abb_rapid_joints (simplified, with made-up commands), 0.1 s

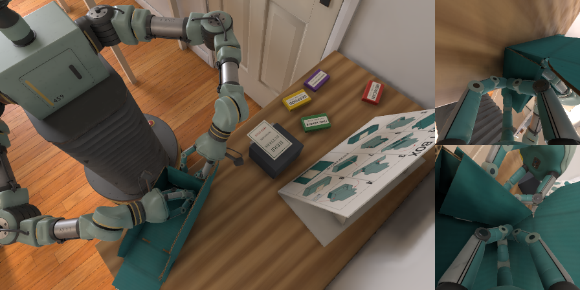R joints 69 21 -66 81 -95 51 -169, 610 92 33, 20 88 -43, 89 2 46, 2, tips 0 2 143, -9 9 142, -10 -7 146. L joints 91 46 -93 85 -72 67 -26, 574 137 32, 8 -71 -70, 80 -38 47, 15, tips 0 5 140, 6 -5 142, -30 -17 145. Torso joints 203. Base. Camera 854 57 804, -37 23 -90, 65 76 -7
T_ROB_R: MoveAbsJ [68.9,20.7,-66.2,80.7,-94.7,50.9,-168.6], v10, fine, tool0;
T_ROB_R: g_MoveTo 2.1;
T_ROB_R: Set_thumb [0.0,2.3,142.9];
T_ROB_R: Set_index [-9.1,9.3,141.5];
T_ROB_R: Set_middle [-9.7,-7.0,146.4];
T_ROB_L: MoveAbsJ [90.9,45.6,-92.8,85.1,-71.7,67.2,-25.6], v10, fine, tool0;
T_ROB_L: g_MoveTo 15.3;
T_ROB_L: Set_thumb [0.0,5.4,140.2];
T_ROB_L: Set_index [5.6,-4.9,142.3];
T_ROB_L: Set_middle [-29.6,-17.0,145.0];
Set_torso [203.0];
Set_base [0.0,0.0,0.0];

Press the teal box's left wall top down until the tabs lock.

T_ROB_R: MoveAbsJ [68.7,20.8,-66.2,80.9,-94.8,50.7,-168.6], v10, fine, tool0;
T_ROB_R: g_MoveTo 0.0;
T_ROB_R: Set_thumb [0.0,-0.6,144.9];
T_ROB_R: Set_index [-0.6,0.3,144.0];
T_ROB_R: Set_middle [1.9,-0.5,143.9];
T_ROB_L: MoveAbsJ [90.7,45.1,-92.8,84.5,-71.6,67.2,-25.7], v30, fine, tool0;
T_ROB_L: g_MoveTo 39.5;
T_ROB_L: Set_thumb [0.0,16.2,145.0];
T_ROB_L: Set_index [12.5,-7.8,145.3];
T_ROB_L: Set_middle [-47.3,-26.8,147.0];
Set_base [0.1,0.1,0.0];
